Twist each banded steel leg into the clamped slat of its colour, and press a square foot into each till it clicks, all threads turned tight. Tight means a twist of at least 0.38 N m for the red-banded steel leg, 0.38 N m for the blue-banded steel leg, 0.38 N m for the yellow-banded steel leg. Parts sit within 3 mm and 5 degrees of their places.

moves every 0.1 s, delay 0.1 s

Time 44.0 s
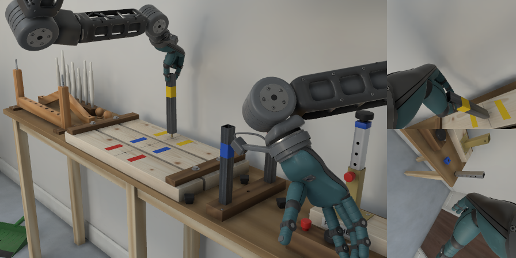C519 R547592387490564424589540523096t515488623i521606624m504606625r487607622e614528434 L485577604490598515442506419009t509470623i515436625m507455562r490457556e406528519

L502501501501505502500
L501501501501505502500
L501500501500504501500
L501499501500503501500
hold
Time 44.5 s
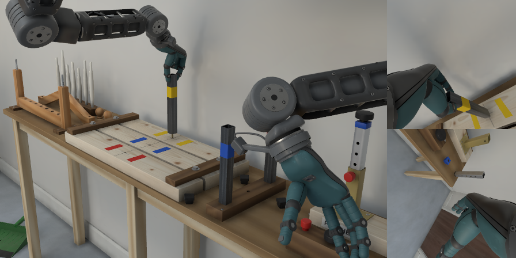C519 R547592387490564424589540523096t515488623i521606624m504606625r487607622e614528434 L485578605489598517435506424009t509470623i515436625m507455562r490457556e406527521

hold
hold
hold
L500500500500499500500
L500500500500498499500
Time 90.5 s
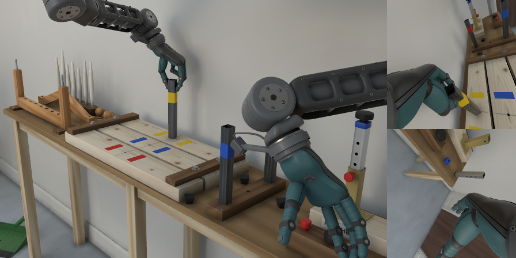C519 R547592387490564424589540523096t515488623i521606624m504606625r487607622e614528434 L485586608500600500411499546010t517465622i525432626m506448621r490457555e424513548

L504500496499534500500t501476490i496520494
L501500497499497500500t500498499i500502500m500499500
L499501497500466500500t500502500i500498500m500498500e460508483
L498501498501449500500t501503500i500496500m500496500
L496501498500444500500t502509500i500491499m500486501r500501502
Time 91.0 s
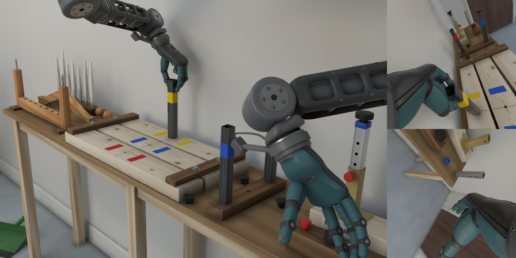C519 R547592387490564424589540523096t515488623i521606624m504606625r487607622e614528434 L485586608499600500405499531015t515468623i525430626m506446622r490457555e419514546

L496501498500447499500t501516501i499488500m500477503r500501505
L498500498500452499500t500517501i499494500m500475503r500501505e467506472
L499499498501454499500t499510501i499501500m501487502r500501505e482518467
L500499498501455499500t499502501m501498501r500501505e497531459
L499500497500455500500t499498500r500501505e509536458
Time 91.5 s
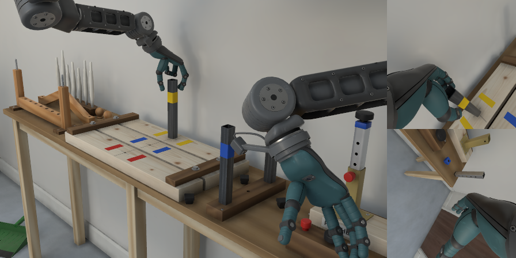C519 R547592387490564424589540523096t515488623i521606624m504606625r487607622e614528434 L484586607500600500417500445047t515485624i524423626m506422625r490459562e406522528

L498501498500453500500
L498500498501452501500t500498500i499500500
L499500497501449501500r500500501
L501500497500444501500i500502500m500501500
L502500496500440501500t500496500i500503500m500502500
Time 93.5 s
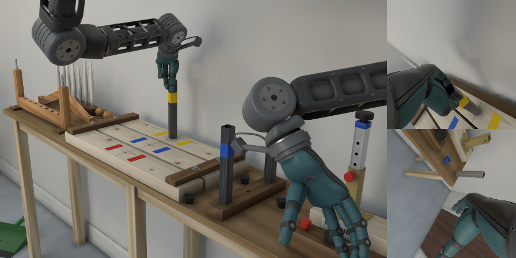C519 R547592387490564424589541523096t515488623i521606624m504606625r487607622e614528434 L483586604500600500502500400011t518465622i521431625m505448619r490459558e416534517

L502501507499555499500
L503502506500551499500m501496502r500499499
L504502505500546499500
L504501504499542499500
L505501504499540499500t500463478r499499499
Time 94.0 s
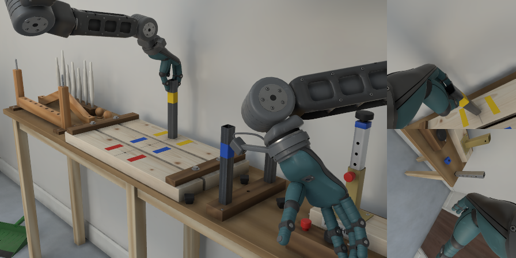C519 R547592387490564424589541523096t515488623i521606624m504606625r487607622e614528434 L483586606499600500424499435011t519465622i521431625m505448620r490458556e402519529

L505502503500540500500
L506501502500540500500
L507501501499543499500t499463478m501496503
L507501500499547499500
L507501499500551500500
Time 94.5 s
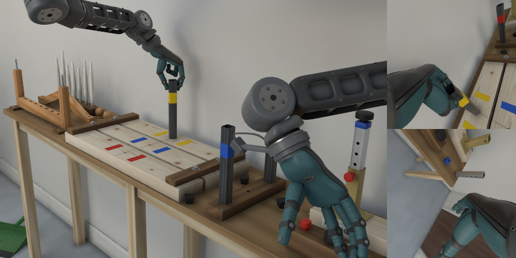C519 R547592387490564424589540523096t515488623i521606624m504606625r487607622e614528434 L484586607500600500400500505011t518465622i522431625m505447621r489457555e413515541

L507501498500553500500
L507500497499551500500
L506500496499546500500t500468483i499526491
L504500496500518501500t499486494i500511497m500499500
L501500497500485501500t500501500i499499500e479503493
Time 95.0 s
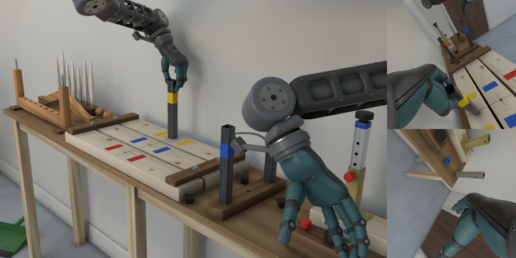C519 R547592387490564424589540523096t515488623i521606624m504606625r487607622e614528434 L486586608500600500428500570012t517465622i523431625m506446621r489457555e434511552

L499501497500462500500t500502500i499497500m500497500
L498501499500451500500t502503500i499494501m500495501
L497501499501449500500t502514501i500486501m500482503r500501504
L497500499501450500500t501517501i501490500m501478503r500501505
L498499499501452499500t500516502i501496500m501482503r501501505
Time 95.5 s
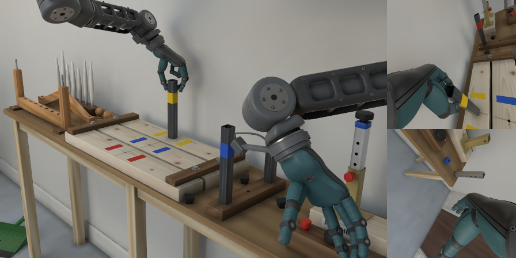C519 R547592387490564424589540523096t515488623i521606624m504606625r487607622e614528434 L484586607498600499400498494038t517478623i522419626m506430624r489458558e411516540

L499499498501454499500t499505501i501504499m501493501r501501506e477511470
L499500498500456499500t499499501i501506500m500500501e493526463
L499501497500457499500t499497500r500501504e502530464
L498501498500457500500t499498500r500501503
L498499498501454501500
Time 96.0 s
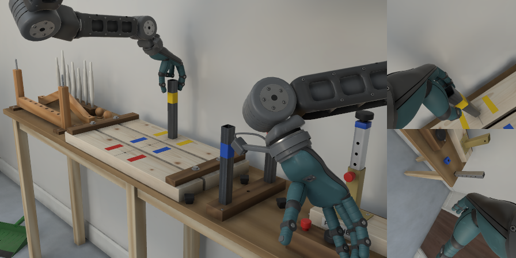C519 R547592387490564424589540523096t515488623i521606624m504606625r487607622e614528434 L483586606500600499436499423043t515483624i524425625m506424625r490460565e407526523

L500499497501449501500r500500501
L501500496500447500500
L501500497500446500500t500498500i500502500m500502500
L501500498500446501500t500495499i500503499m500503499
L502500497500446502500t500499500i500502500m500501500
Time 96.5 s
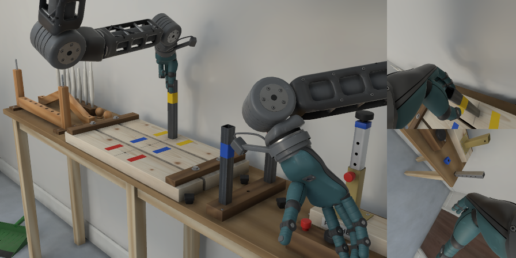C519 R547592387490564424589540523096t515488623i521606624m504606625r487607622e614528434 L483586605502600500527499404040t515481624i524426625m506426625r490460566e428540512

L503500496500451502500t500489500i500512500m500512500e547502511
L503500496500457501500t500490500e530493523
L500499499500472501500t500489500i500512500m500512500e518493519
L501500499499488501500t500496499i499503499m500502499
Lt502481494i498509497m500508496r500500498
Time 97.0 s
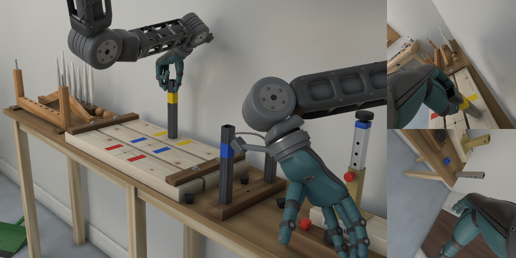C519 R547592387490564424589540523096t515488623i521606624m504606625r487607622e614528434 L483586604500600501578500438022t515472625i524435626m506435626r490460566e443540518

L502501498t505465484i497519492m499517491r500500497
Lt506457476i496526489m499523488
L500500500500510500500m499521489r500500497
L499500502500524500500t506458476i494533486m499511496r500500497
L499500504499537499500m498508497
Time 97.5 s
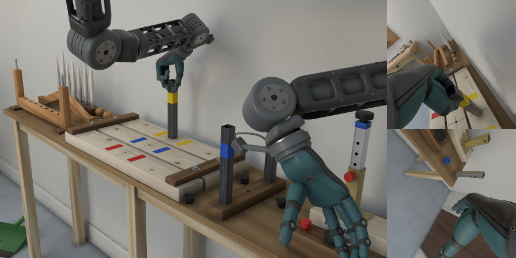C519 R547592387490564424589540523096t515488623i521606624m504606625r487607622e614528434 L483586603500600500568500427011t519467623i523433626m506449619r490460562e439540517

L499501505499546499500t502458475i496534485m499504500r500500497e449492499
L499501505500550499500t502457474m500502500e445486504
L500502505500551499500m500500501r500499497e448480507
L501502505500552499500
L501502505499552499500
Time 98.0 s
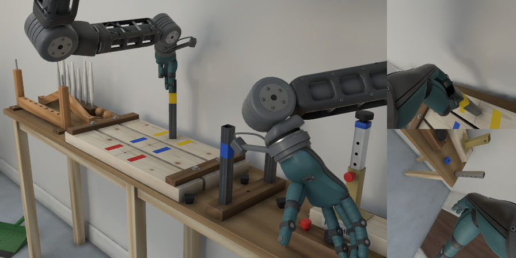C519 R547592387490564424589541523096t515488623i521606624m504606625r487607622e614528434 L483586605500600500487500401010t518467623i523433626m505451620r490459558e413532519

L502502505499549499500i495534484r500499498
L503502504500546499500
L503502503500542499500
L503502502499535499500t502457474m501500500r500499499
L503502502499529500500
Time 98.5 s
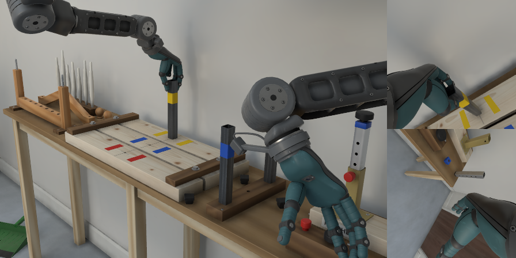C519 R547592387490564424589540523096t515488623i521606624m504606625r487607622e614528434 L483586607500600500421500438010t520467623i525433626m505451620r490458556e403518530

L504502500500524500500t499457474m501498501
L505502499500519499500
L505502498499516499500t494457475i494535484m500496503
L505501498499512500500
Lt491457474i495534484m500495503
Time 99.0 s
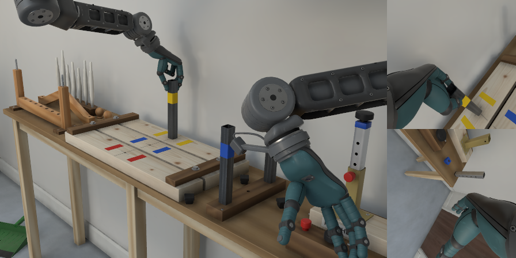C519 R547592387490564424589540523096t515488623i521606624m504606625r487607622e614528434 L483586608500600500407500464010t525467623i523433626m505452621r490457555e405516534

Li496536483
hold
Lt489457474i496536483m501494503
L501500500500500500500
hold
Lm501496502
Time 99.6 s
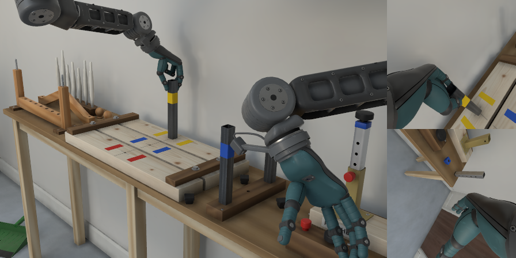C519 R547592387490564424589540523096t515488623i521606624m504606625r487607622e614528434 L483586608500600500407500462010t525467623i522432626m506451621r490457555e405516534

hold
L501500500500500500500
hold
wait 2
L503501499t494467484i498527489m500497501
L505500498t496490497i500508498m500499500
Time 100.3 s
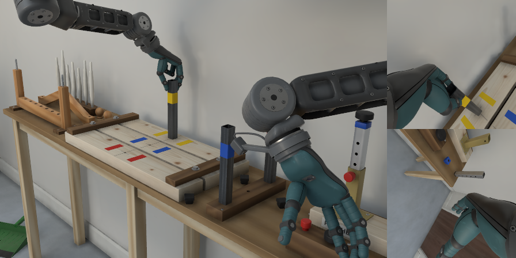C519 R547592387490564424589540523096t515488623i521606624m504606625r487607622e614528434 L483586608500600500408500461010t525467623i523432626m506451621r490457555e404516534

L505490498t500501500i499499500
L506478496499502500500t499503500i499497500m500496501
L511464490t499504500i499495500m500493501r500500501
L517460481501500498500t495516500i500484499m501477503r500502505
L523469463504499495500t492517501i500488499m501468503r500503506
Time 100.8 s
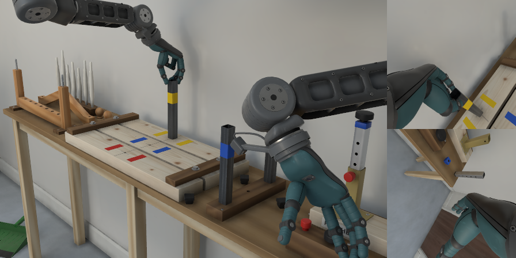C519 R547592387490564424589540523096t515488623i521606624m504606625r487607622e614528434 L485575605500600500408500461019t525471623i523428626m505446622r490457556e401513534

L516483454508498493500t492512501i501496499m501479502r500503507
L512493447511497491500t495503500m500491501r500501506
L512499445512496489500m500500501
L513501444512496488500t499499500i500502500
L513500444511496489500
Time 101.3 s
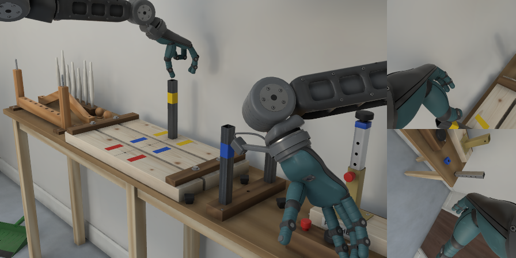C519 R547592387490564424589540523096t515488623i521606624m504606625r487607622e614528434 L495569580514597519412521458049t516485624i524421625m506421625r490460565e388514515

L514500444509495490500r500500501
L514501446507495491500t499500500
L514501447503496492500
L515501448498496494500m500499500
L516501449494496498500
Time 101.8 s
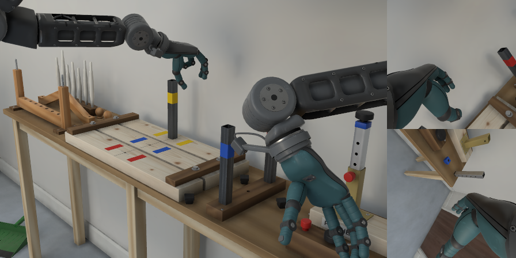C519 R547592387490564424589540523096t515488623i521606624m504606625r487607622e614528434 L503568551528591531421540455048t515485624i524422625m506422625r490460566e390524483

L518501449492495502500t500501500i500499500
L519501449491495505500
L520501448489495508500t500502500i500498500m500499500
L520501449489495509500
L520501450489495510500t500502500i500498500m500498500
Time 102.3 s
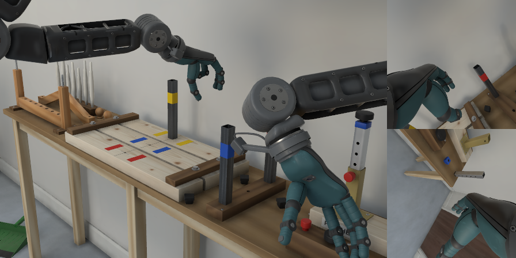C519 R547592387490564424589540523096t515488623i521606624m504606625r487607622e614528434 L512569523519597518423526441050t515486624i524420625m506421625r490460566e405530458

L518502451489496511500
L517501456490496510500
L514501466492496508500
L510501476494497506500e517500488
L504501488
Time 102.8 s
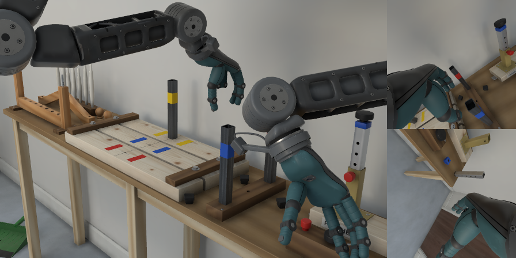C519 R547592387490564424589540523096t515488623i521606624m504606625r487607622e614528434 L520571500501600501427502432053t515487624i524419625m506419625r490460566e421529443

L501500497
hold
hold
L500511500t500498500i500501500m500501500
L499523499t500499500i500501500m500501500
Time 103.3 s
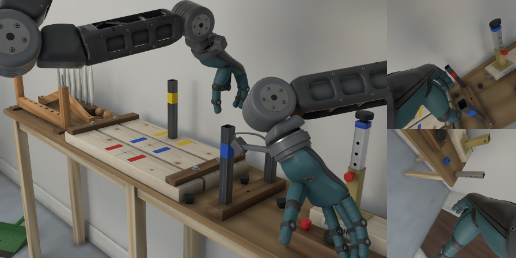C519 R547592387490564424589540523096t515488623i521606624m504606625r487607622e614528434 L521571498500600500427500432053t515487624i524419625m506419625r490460566e421530443

L500531498t500494500i500503500m500503500r500500499
L500533499t500496500i500504500m500504500r500499500
L500529500t500494500i500503500m500503500r500500499
L500522500t500499500i500502500m500502500r500500501
L500512500t500493499i500504499m500503499r500500499
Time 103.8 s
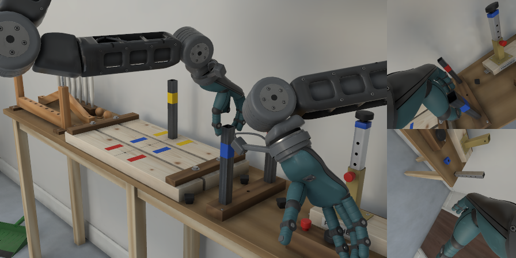C519 R547592387490564424589540523096t515488623i521606624m504606625r487607622e614528434 L521587498500600500427500432044t515482624i524423625m506423625r490460566e421531445

L500504500t500501500i500501500m500501500r500500501
Lt500502500
Lt500497501i500505501m500505501
Lt500489500i500512500m500512500
Li500513500m500512500
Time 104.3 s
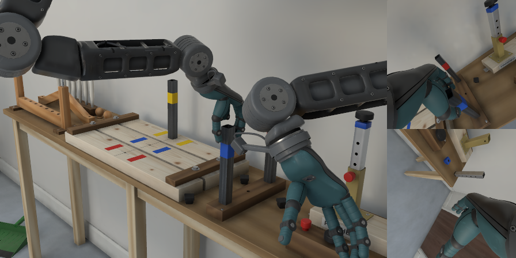C519 R547592387490564424589540523096t515488623i521606624m504606625r487607622e614528434 L521589498500600500427500432038t515479625i524427626m506427626r490460566e420531446

Lt500489500m500512500
Lt500497499i500502499m500501499r500500499
Lt501489497i499504498m500503498r500500497
Lt502481493i499508497m500506496
Lr500500497
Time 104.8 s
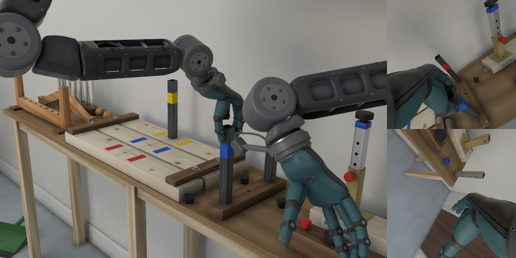C519 R547592387490564424589540523096t515488623i521606624m504606625r487607622e614528434 L521589498500600500427500432021t515471624i524435625m506435625r490460565e420531446

L500500500t502481494i498511497m499510496r500500497
Lr500500497
Lr500500497
Li499511497r500500497
hold
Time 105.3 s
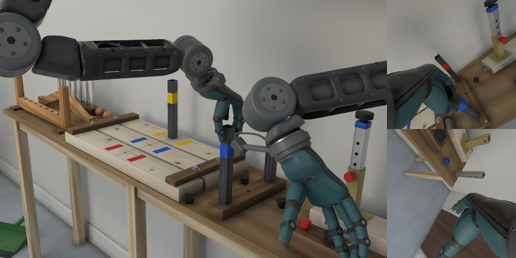C519 R547592387490564424589540523096t515488623i521606624m504606625r487607622e614528434 L521589498500600500427500432020t515470624i523435625m506435625r490460560e420531446

L500498500r500499497
L500490500
L500481500
L498472503r500499499
L493466508500499500500
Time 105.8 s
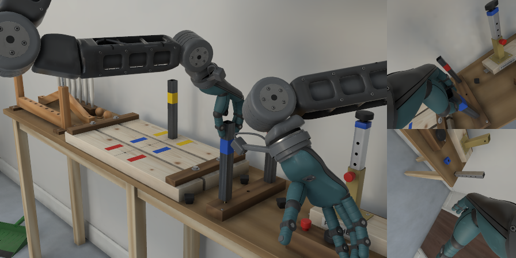C519 R547592387490564424589540523096t515488623i521606624m504606625r487607622e614528434 L521583498500600500427500432020t515471624i524435625m506435625r490459557e420530444

L485467517500494500500
L478473525499488500500r500499499
L474484529500484500500
L473494531500483501500
L476500532500482501500e506501497
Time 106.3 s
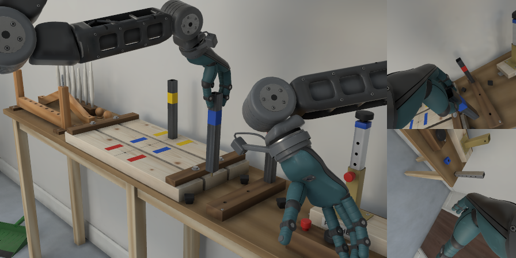C519 R547592387490564424589540523096t515488623i521606624m504606625r487607622e614528434 L511570509500600500441500420020t515471624i524435625m506435625r490457556e419527441

L481500532500481500500e506507505
L485500532500481500500e504513516
L487499533500481501500e505516523
L489500533500481501500e509515522
L489500532501482500500e508515524
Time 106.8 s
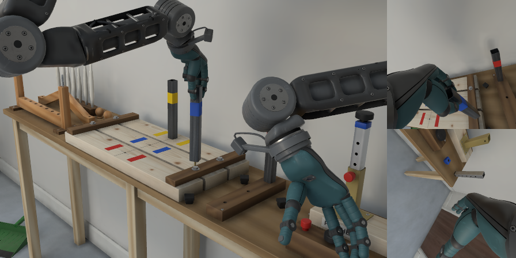C519 R547592387490564424589540523096t515488623i521606624m504606625r487607622e614528434 L501570526500600499472499404020t515471624i524435625m506435625r490457556e422534449

L489500532501482500500e506516529
L488499533500481501500e509515528
L489499533500481501500e511513528
L490500531500482500500e507512532
L488499532500482500500e507511532
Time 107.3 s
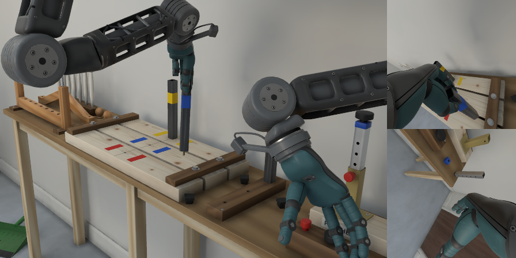C519 R547592387490564424589540523096t515488623i521606624m504606625r487607622e614528434 L495571544500600500506500400020t515471624i524435625m506435625r490457556e426541465

L488499533500481501500e510509532
L489499532500481501500e512508531
L488500533500482500500e509506533
L483501535500482500500e506504532
L478502538500482501500e509503526
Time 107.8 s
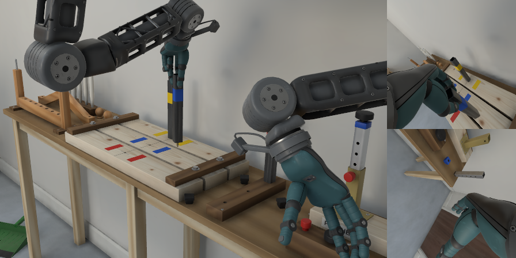C519 R547592387490564424589540523096t515488623i521606624m504606625r487607622e614528434 L488571561501600500540499408020t515471624i524435625m506435625r490457556e431545482

L473504540500483500500e508502522
L468506540500484500500e501500524
L466507538501485501500e498499523
L468507535501487501500
L476509526500492500500
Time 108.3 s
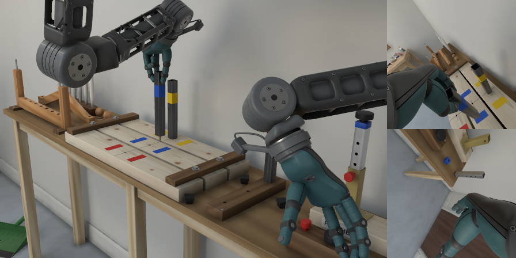C519 R547592387490564424589540523096t515488623i521606624m504606625r487607622e614528434 L472574582500600500566500425020t515471624i524435625m506435625r490457556e433545494

L485509517500497500500t501482494
L492508508
L497505502
L500504499
L501503500
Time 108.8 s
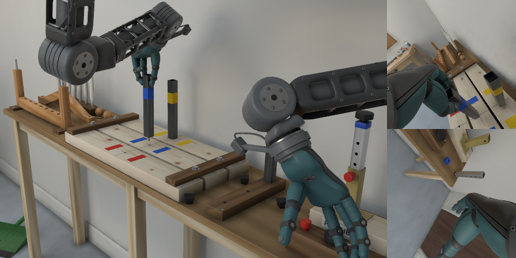C519 R547592387490564424589540523096t515488623i521606624m504606625r487607622e614528434 L466578588500600500570500428020t515471624i524436625m506435625r490457556e432545495

hold
hold
hold
hold
L500500500
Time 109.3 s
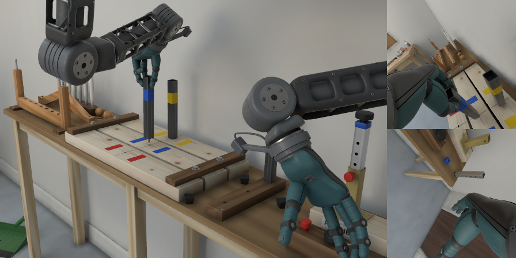C519 R547592387490564424589540523096t515488623i521606624m504606625r487607622e614528434 L466579588500600500569500428020t515471624i524436625m506435625r490457556e432545495

hold
L501501501
L501502502
L501502503
L501502502
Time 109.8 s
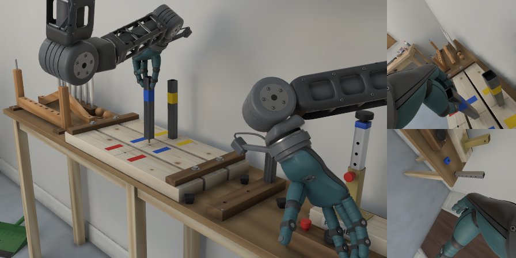C519 R547592387490564424589540523096t515488623i521606624m504606625r487607622e614528434 L467580589500600500569500428020t515471624i524436625m506435625r490457556e433545496

L501501502
L501501501
L500502501
L500503500
L500503500
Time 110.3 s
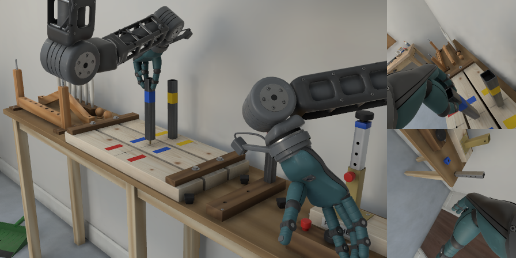C519 R547592387490564424589540523096t515488623i521606624m504606625r487607622e614528434 L467581589500600500569500428020t515471624i524436625m506435625r490457556e433545496

L500504500
L500504500
L500504500
L501499501t504480494m500508497
hold
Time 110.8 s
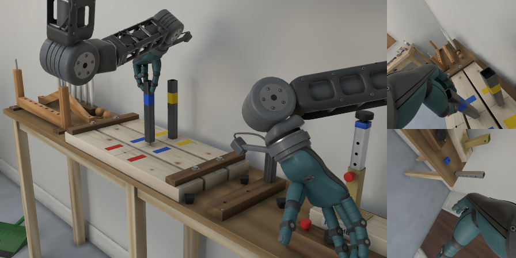C519 R547592387490564424589540523096t515488623i521606624m504606625r487607622e614528434 L467583589500600500570500428020t513472624i524437625m506436624r490457556e433545495

hold
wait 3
L502500501500514499500t506475492i498512496m500510496r500500501
L502500501500528499500t508461482i497520492m499517492
L502500501500540499500t509453474i497525489m499521489
L503501501500547499500m499519490e444481502
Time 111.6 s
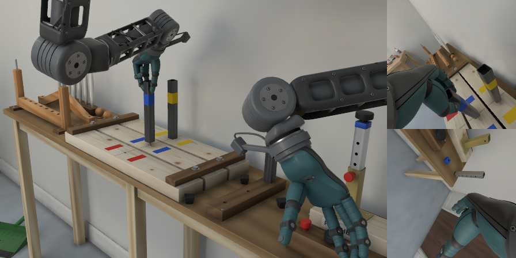C519 R547592387490564424589541523096t515488623i521606624m504606625r487607622e614528434 L466582589500600499549500413019t518471624i523435625m505439624r490457556e422542494

L504501500500550499500t503452473i495528488m500517491
L501500501500550499500t502456474i492513494m502521489r500500499
L501500502500550499500t499458475i491513494m503522488
L501501500500550498500i493516493
L501501500500548498500t493461477i495519491
